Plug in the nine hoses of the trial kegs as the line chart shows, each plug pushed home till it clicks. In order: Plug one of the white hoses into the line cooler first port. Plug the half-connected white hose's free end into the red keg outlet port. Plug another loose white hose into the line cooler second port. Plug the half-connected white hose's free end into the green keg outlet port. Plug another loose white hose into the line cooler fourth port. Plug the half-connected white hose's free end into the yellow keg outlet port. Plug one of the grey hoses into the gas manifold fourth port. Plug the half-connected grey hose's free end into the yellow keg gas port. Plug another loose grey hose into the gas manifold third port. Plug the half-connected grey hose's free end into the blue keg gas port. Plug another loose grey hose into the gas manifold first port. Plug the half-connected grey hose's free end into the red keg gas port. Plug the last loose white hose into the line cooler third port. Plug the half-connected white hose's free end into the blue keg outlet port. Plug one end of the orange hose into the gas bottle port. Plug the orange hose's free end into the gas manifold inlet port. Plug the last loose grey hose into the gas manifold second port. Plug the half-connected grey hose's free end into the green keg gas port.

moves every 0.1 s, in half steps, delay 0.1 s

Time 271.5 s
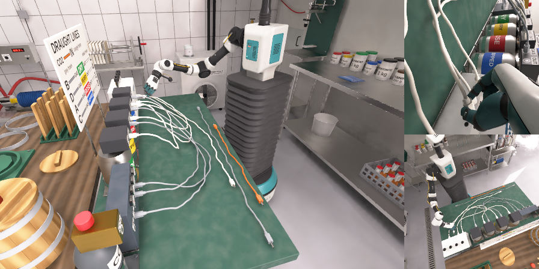C535 R406639570436575483526500403005t516533624i515560625m507545562r490543555l478542550e502612630

R468510506501498496500
R472502498
R478498497t500515495i503484494l500500501
R484496497
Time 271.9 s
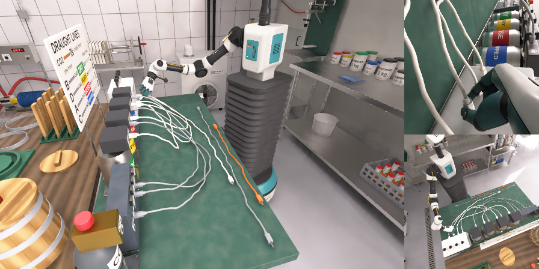C535 R399642571438577482527500404005t516533624i515560625m507545562r490543555l478542550e497609623

R486494496500498500500
R486494496500494500500
R484494497500490500500t500516494i502483493
R482494497501490502500t500520493i503479492m500500501
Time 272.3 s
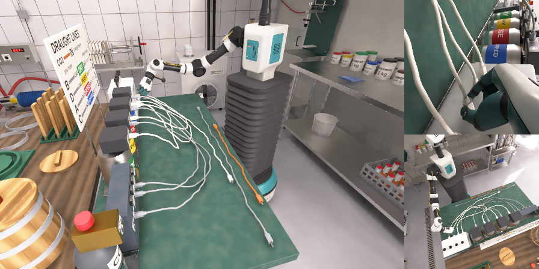C535 R396642571439577481530500405005t516533624i516560625m507545562r490543555l478542551e494606619

R484494497501492502500t500524491i504476490
R482494495501494502500t499526489i505473487
R479492494501494502500t499529487i505470485
Rt499532485i503467482
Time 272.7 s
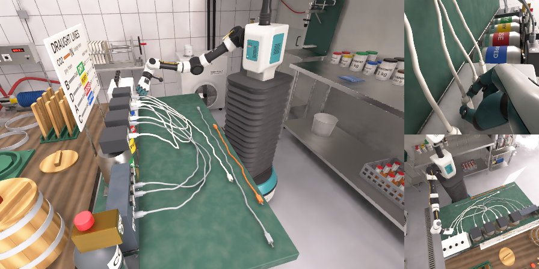C535 R393642570440577477535500406004t519534623i518561625m507545563r490543555l478542551e490602615

R490494495499498503500t501532485
R488494495499500503500
hold
hold
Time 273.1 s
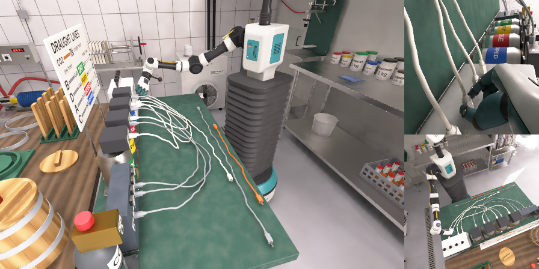C535 R393642570441577476537500407003t520535623i517561625m507545563r490543555l478542551e488599613

R499496496499512503500
R508496498499520503500t500524490i504474488
R508496498499516503500t500509497i501491497
Rt502499500i501501500
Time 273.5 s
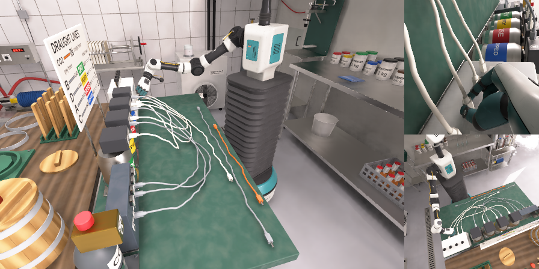C535 R394642570439577481530500405004t517534624i516560625m507545563r490543555l478542551e491603616

R503494497t503498500i501504500
Rt502496500i500505500
Rt499495500i499506500m500499505r500498504l501498504
Rt497494500i499504500m500499506r500499503l501499503
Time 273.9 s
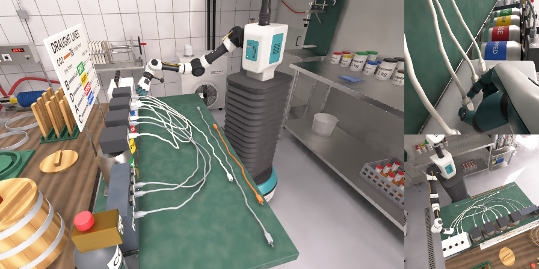C535 R394642570438576482528500404011t519529624i517565625m507545563r490543555l478542551e492605617

Rt497497500i499502500m499500506r500498506l501498506
Rt497499500m499500506l500500503
R507490502m500500502l500500503
R511482503m500500502r500500502l500500502
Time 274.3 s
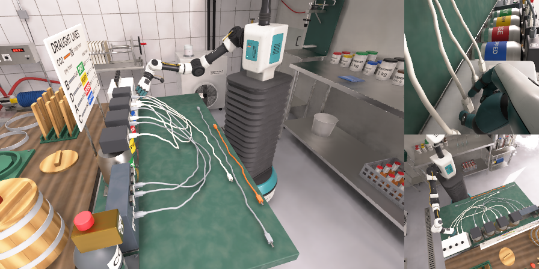C535 R394642570438576482528500404016t516526624i516568625m506544571r490541562l478540557e492605617

R523468505m500500502r500500502
R532458509r500500502
R548450512499502498500m500500502r500500502l501500501
R560452510499504496500r500500502l501500501
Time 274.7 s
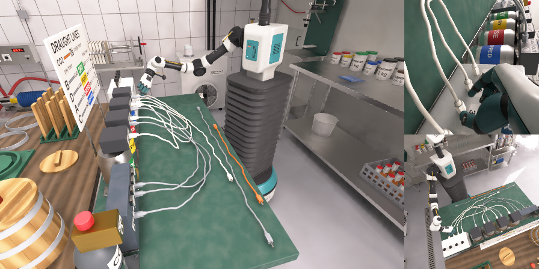C535 R399635571438576482528500404015t515526624i516568625m506544573r490541564l478539558e495606622

R563468505495510491500
R560482497491516486500
R556496490488522481500
R553502487486524477500
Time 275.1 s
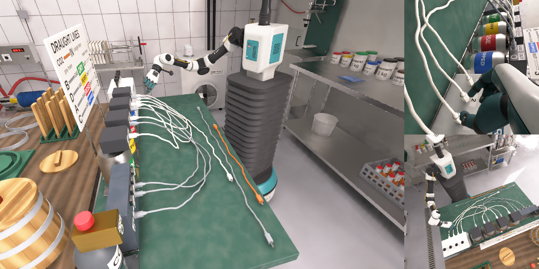C535 R411630573442580484519494402015t515526624i516568625m506544574r490541566l479539559e501608635

R553506487486524475500
R551504488486526477500
R551504490486526477500
R551504490488526476500
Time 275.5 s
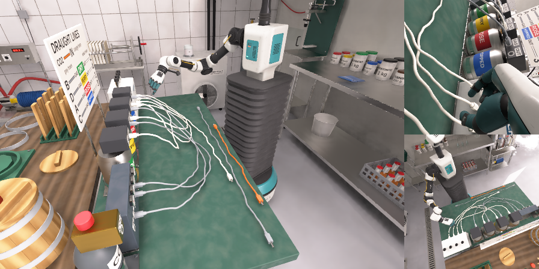C535 R422632570454587485499483401015t515526624i516568625m506544574r490541566l479539559e507610642

R551504488488526475500
R553506487486526475500
R553506487486526477500
R549506488486526477500
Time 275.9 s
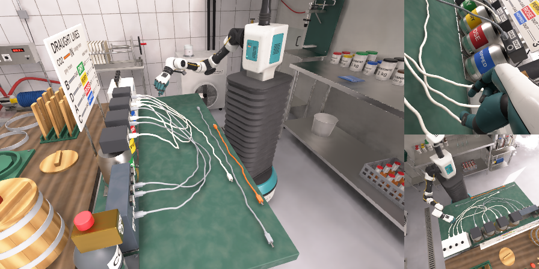C535 R433634568467593484477476406015t515526624i516568625m506544574r490541566l479539559e513612646

R549506488486524477500
R545504490489522480500
R535502493493518485500
R522502495494512489500
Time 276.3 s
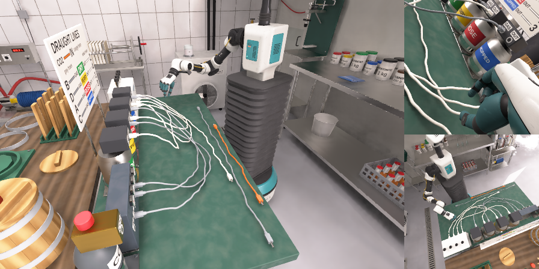C535 R443636566478596481457473414015t515526624i516568625m506544574r490541566l479539559e519615649

R511500496
hold
hold
hold
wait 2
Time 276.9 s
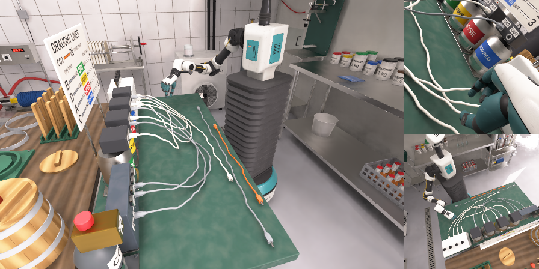C535 R445636566481596480453473416015t515526624i516568625m506544574r490541566l479539559e520616649

R501498497
hold
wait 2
B500502500
B501506500
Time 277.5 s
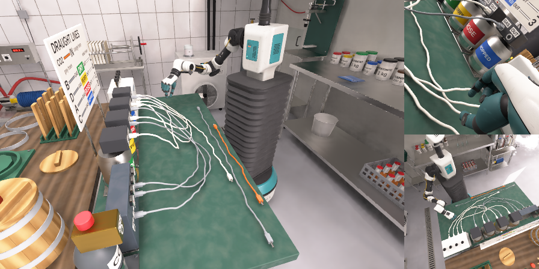C535 R445636566481596480453473416015t515526624i516568625m506544574r490541566l479539559e520616649

B503513500
B505520500
B506527500
R502498493 B507534500
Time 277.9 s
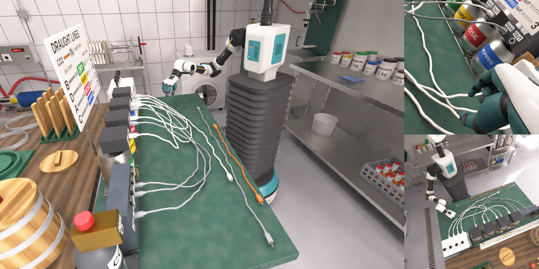C535 R447636560481596480454473416015t515526624i516568625m506544574r490541566l479539559e523616644

B508540500
B510546499
B511551499
B512556500
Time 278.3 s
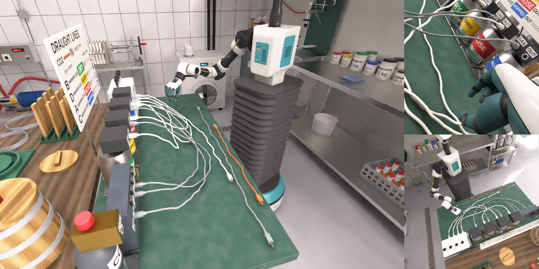C535 R455636544481596480453473416015t515526624i516568625m506544574r490541566l479539559e530616629

B512561500
B513564500
B514567500
B515569499
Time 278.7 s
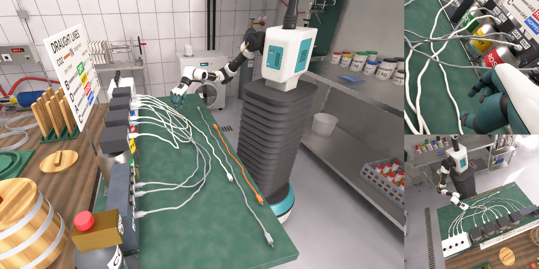C535 R466636519481596480453473416015t515526624i516568625m506544574r490541566l479539559e540616605

B515572499
B515573500
B516574500
B516573499
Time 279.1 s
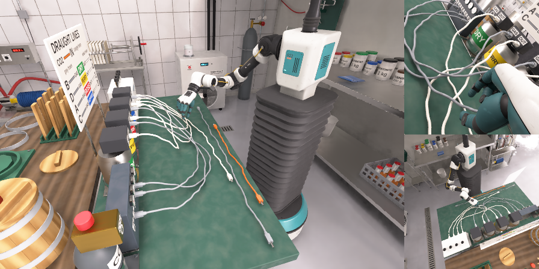C535 R478636492481596480453473416015t515526624i516568625m506544574r490541566l479539559e553616578

B515573499
B514570500
B514568500
B514565500
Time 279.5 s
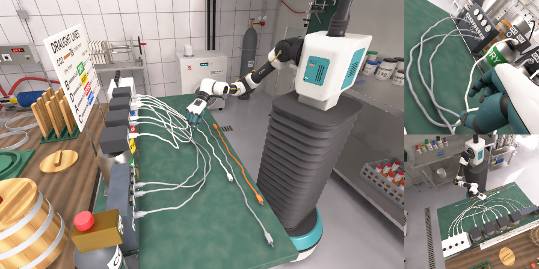C535 R491636463481596480453473416015t515526624i516568625m506544574r490541566l479539559e566616550

B513561500
B512557499
B511553499
R502496499 B510547500
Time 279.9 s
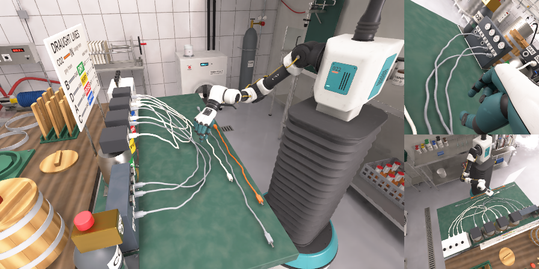C535 R502636440481596480453473416015t515526624i516568625m506544574r490541566l479539559e577616525

B509542500
B507535500
B506529500
B505522500
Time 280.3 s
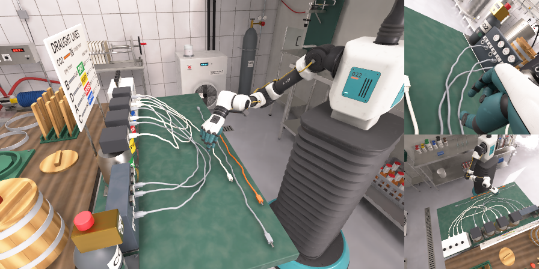C535 R509636424481596480453473416015t515526624i516568625m506544574r490541566l479539559e585616509

B503515500
B501508500
hold
hold
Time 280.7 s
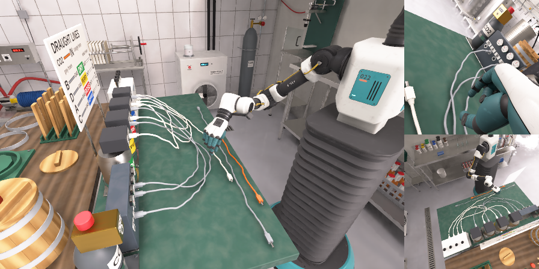C535 R511636419481596480453473416015t515526624i516568625m506544574r490541566l479539559e588615502

hold
hold
hold
R505498496499504498500
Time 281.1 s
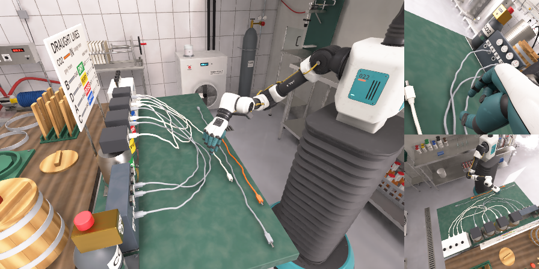C535 R511636419481596480453473416015t515526624i516568625m506544574r490541566l479539559e588616502

R506500498496508495500
R510502497494514487500
R513502496490518482500
R517502493489522480500
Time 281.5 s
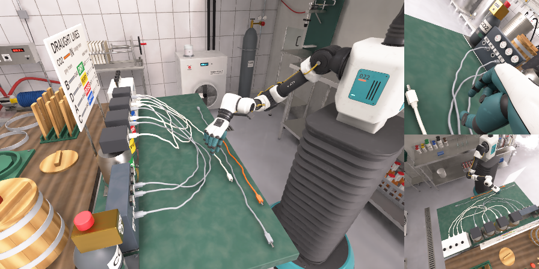C535 R513637419485596478445474421015t515526624i516568625m506544574r490541566l479539559e589617502

R519504494487524479500
R517504494487526479500
R517506494488526476500
R517506493488526476500
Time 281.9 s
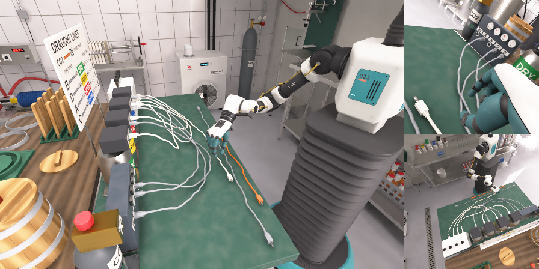C535 R516638418496596471428477434015t515526624i516568625m506544574r490541566l479539559e592619501

R517504494489524478500
R519504494487524479500
R519506494487526479500
R519506494486526477500
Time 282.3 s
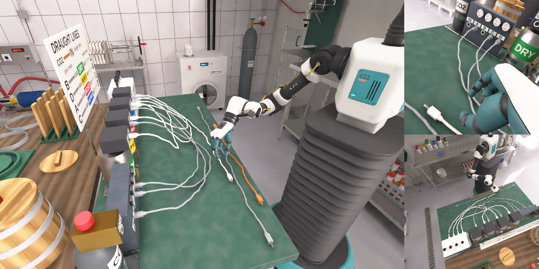C535 R520640417505592462415484450015t515526624i516568625m506544574r490541566l479539559e595621500

R519504494488524476500
R517504494489524478500
R515506495490522482500
R513504496491516486500
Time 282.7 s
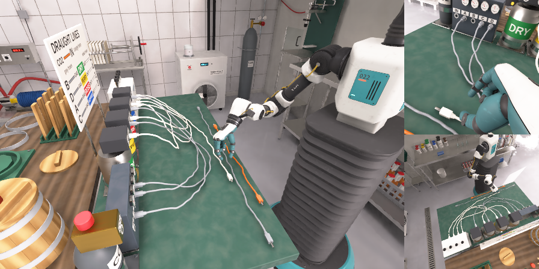C535 R524641415512587453406495468015t515526624i516568625m506544574r490541566l479539559e599624498

R509500495495510491500
hold
R501498497
hold
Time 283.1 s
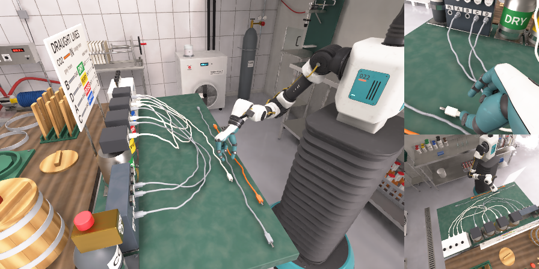C535 R525642415513585449404500474015t515526624i516568625m506544574r490541566l479539559e601625497

hold
R503512495t500504500i500496500
R503530491
R503546489499498498500i500496500
R502556487t500503500i500496500
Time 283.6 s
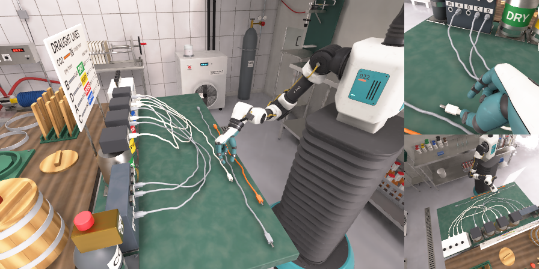C535 R526646414514585449404500473011t515529624i516565625m506544574r490541566l479539559e603627495

R503556489t500503500i500496500
R502548493i500496500
R501532497t500503500
R501518497t500500501i499500500
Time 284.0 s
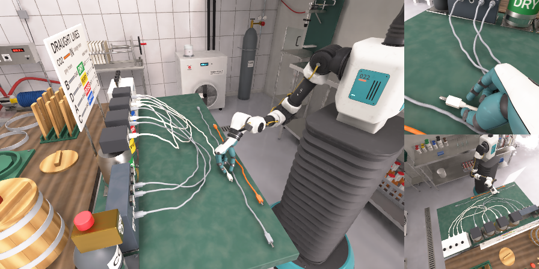C535 R526657412515585449404500473005t515532624i516560625m506544574r490541566l479539559e608631489

R503508495t500499500i500502500
R504502492t500496500i500505500
R505498488t500495500i500505500
R505496484
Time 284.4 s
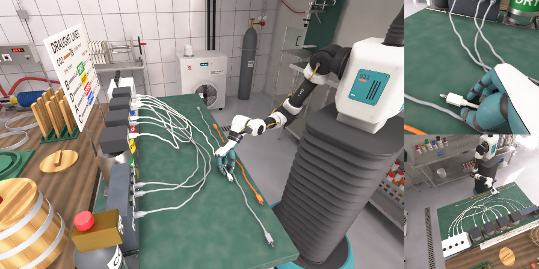C535 R526659411515585449404500473008t515531624i516563625m506544574r490541566l479539559e609632487

R506496481i499502500
R505498484
R505498484
R505498488i500501500
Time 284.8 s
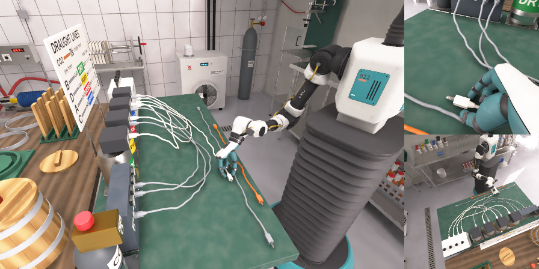C535 R527659408515585449404500473012t515528624i515565625m506544574r490541566l479539559e611633482

hold
R501498497
Rt500505500i500495500
Ri500495500
Rt500505500i500495500
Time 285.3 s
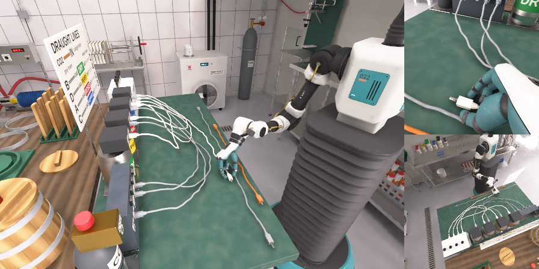C535 R527659407515585449404500473012t515528624i515565625m506544574r490541566l479539559e611634480

Rt500505500
Rt501510497i502489497m500500499r500500499
Rt502521492i504479491m500500497r500500497l500500497
Rt502524490i505474489
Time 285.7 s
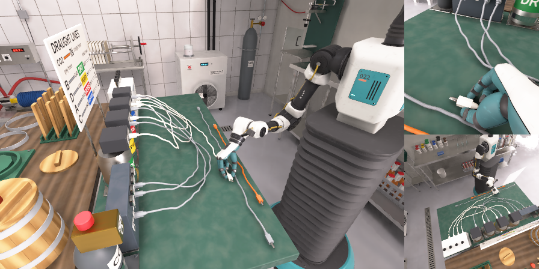C535 R527659407515585449404500473006t515533625i515562626m506544574r490541566l479539559e611634480

Rt501516494i502483493m500500497r500500497l501500497
Rt501514495i502486495m500500497r500500497l501501498
Rm500500497l501501498
Rm500500497r500500497l500500498
Rm500500497l500500498
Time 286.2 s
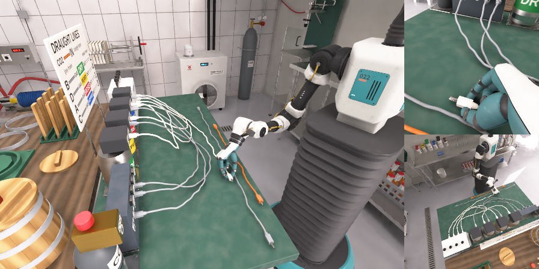C535 R527659407515585449404500473005t515533624i516560625m507544569r490541561l479540555e611634480

Rm500500497r500501497l500500498
hold
R502488499m500500497l500501498
R502478499r499501498
R499460503500502500500
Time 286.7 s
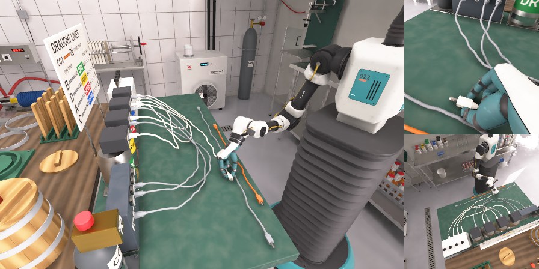C535 R527658407515585449404500473005t515533624i516560625m507544564r490541557l479541552e611634480

R492446509500506500500
R485442524500512500500
R478444536500518500500
R468450550500526500500
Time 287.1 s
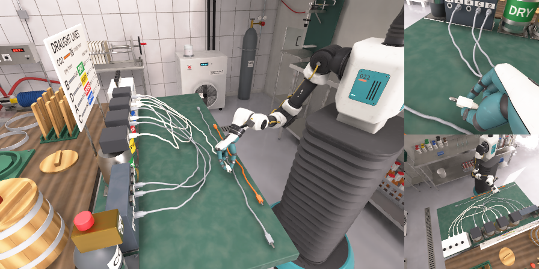C535 R525648411512585448402500479005t515533624i516560625m507544563r490542556l478541551e607632484

R461452561500532500500
R458456566500534500500
R461460561501534502500
R469470546503526501500
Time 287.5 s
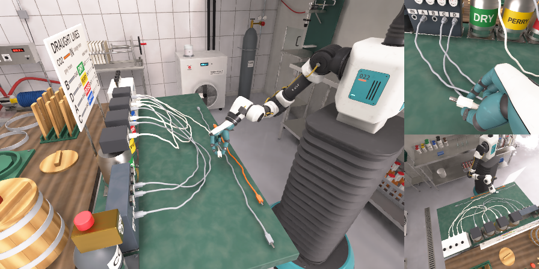C535 R516639423500585447400500501005t515533624i516560625m507544563r490542556l478541551e600624499

R482480529502516499500t502517494i503484494m500501499r500501500l500501500
R492490513500508500500t501515495i502486495
hold
hold
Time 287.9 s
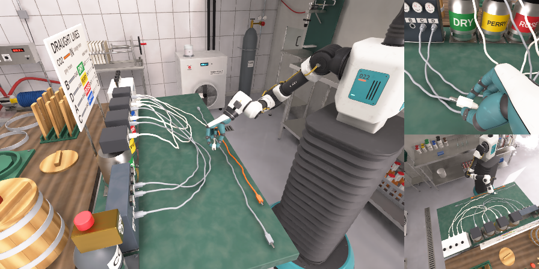C535 R512636429494585447401500512005t515533624i516560625m507545563r490543556l478542551e596617506

hold
R501496497 B501497500
B504488500
B508475500
B512463500
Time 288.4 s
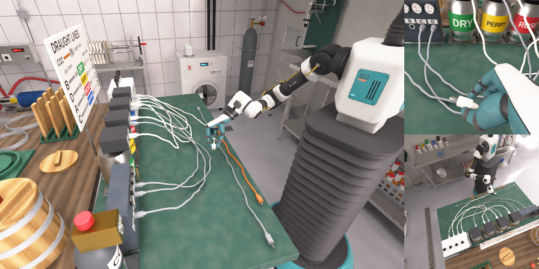C535 R511635430493585447401500512005t515533624i516560625m507545563r490543556l478542551e594617508

B515453501
B516447501
B517445500
B517447500
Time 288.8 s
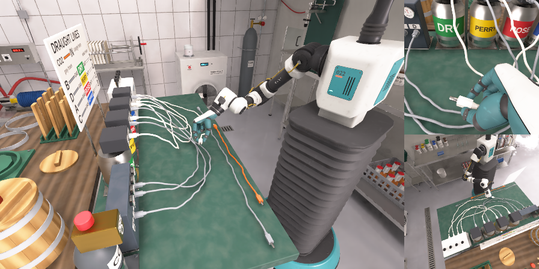C535 R495636442494585447401500512005t515533624i516560625m507545563r490543556l478542551e578617519

B515453501
B511462501
B508474500
B504488500
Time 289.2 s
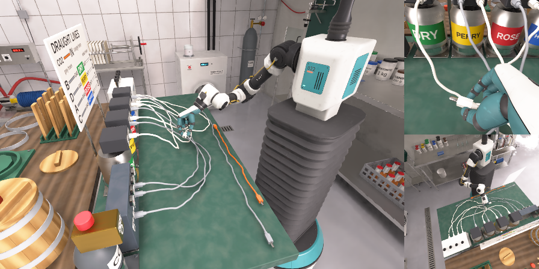C535 R477636454494585447401501512005t515533624i516560625m507545563r490543556l478542551e562617531

hold
hold
hold
hold
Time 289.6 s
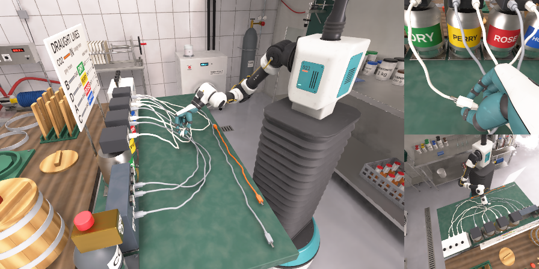C535 R476635455494585447401500511005t515533624i516560625m507545563r490543556l478542551e559618532

hold
hold
hold
hold
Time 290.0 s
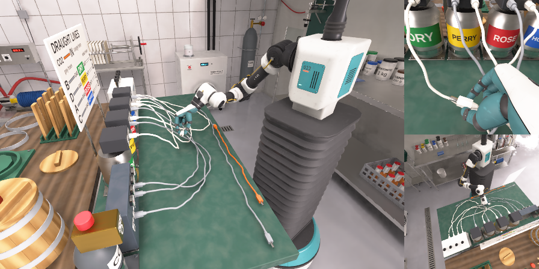C535 R475636456494585447401500512005t515533624i516560625m507545563r490543556l478542551e559617533

hold
hold
R492494507500504500500
R483488518502510499500
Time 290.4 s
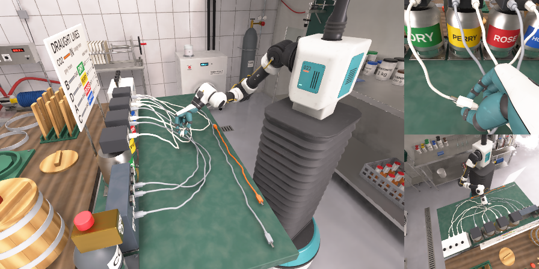C535 R475636455494585447401500512005t515533624i516560625m507545563r490543556l478542551e559617533

R466478536504520499500
R453470551504530499500
R444464560504534499500
R441460563504536499500
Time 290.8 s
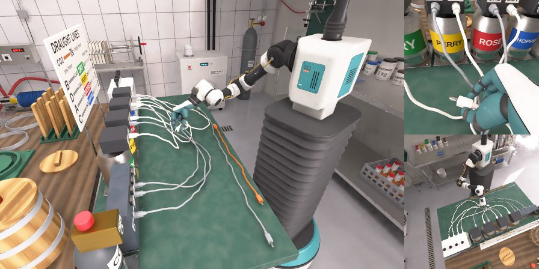C535 R468632463488586450403501525005t515533624i516560625m507545563r490543556l478542551e554611537

R442456567503538501500
R446456566503538501500
R448456567503538501500
R449456569503538501500
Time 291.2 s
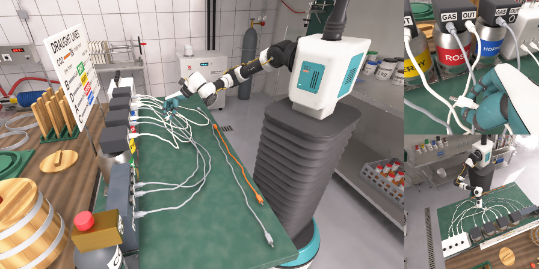C535 R456624477475586456413500549005t515533624i516560625m507545563r490543556l478542551e545598543

R453458568503538501500
R453458570500538500500
R457458569500538500500t501517494i503483494
R460458570501538502500t501515495i503485495
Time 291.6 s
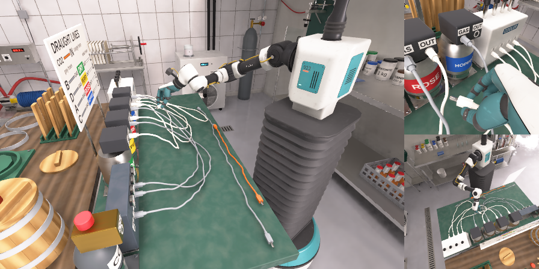C535 R444616492464587465430500571005t515533624i516560625m507545563r490543556l478542551e540591543

R461458569501538502500t501519494i503482493
R464458571501538502500t501517495i502483494r500501499
R468456569499538504500t502518494i503481493
R470458569499536504500t502522492i504478491
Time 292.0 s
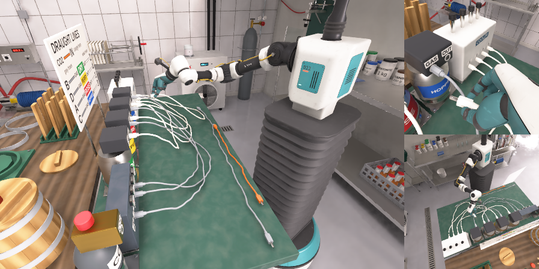C535 R435608507456586475451500587005t515533624i515561625m507545562r490543556l478542551e535592538

R470470558499532503500t503525490i505475489
R470486543501526502500t502522492i504478491
R469510521501516502500t502525490i505475489
R472526503t503528488i506472487
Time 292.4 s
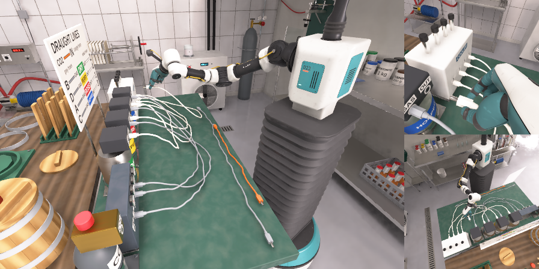C535 R428602520450585485473500596005t516533624i516560625m507545562r490543556l478542551e529595529

R479528494t503531486i506469485
R488518495t502524490i505476489l500500499
R495508497t501516495i503483494m500500499
Rt501514495i503485494
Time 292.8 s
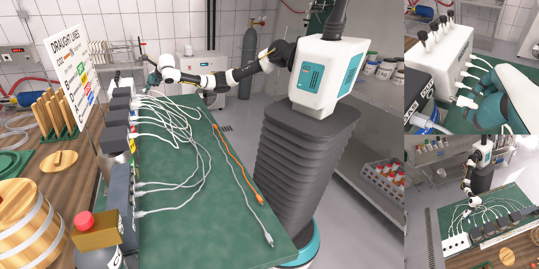C535 R423608520449585487475500597004t516534624i515560625m507545562r490543556l478542551e527599521

hold
Rm500500501
hold
hold
